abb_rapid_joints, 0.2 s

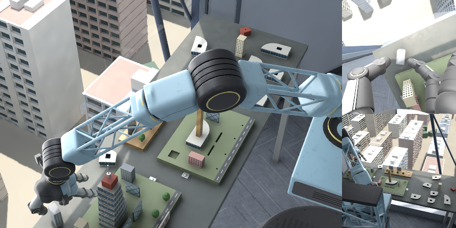R joints -45 58 -16 71 4 41 156, 802 481 101, 26 -4 -96, -50 -86 -10, 38, tips 0 -32 176, 30 122 159, 0 30 178, -30 123 158. Torso joints 499. Base. Camera 99 1195 1466, 28 -63 -72, -91 -41 0
MoveAbsJ [-45.5,57.7,-16.3,71.3,3.7,41.4,155.9], vmax, fine, tool0;
g_MoveTo 38.3;
Set_thumb [0.0,-31.8,175.5];
Set_index [30.3,122.2,159.2];
Set_middle [0.0,29.8,178.0];
Set_ring [-30.3,123.2,158.4];
Set_torso [498.9];
Set_base [0.0,0.0,0.0];

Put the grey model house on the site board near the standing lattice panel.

MoveAbsJ [-45.4,57.6,-16.3,71.7,3.7,41.1,155.7], vmax, fine, tool0;
g_MoveTo 38.4;
Set_thumb [0.0,-32.1,175.6];
Set_index [30.3,125.1,156.6];
Set_middle [0.0,29.3,177.6];
Set_ring [-30.3,125.2,156.4];
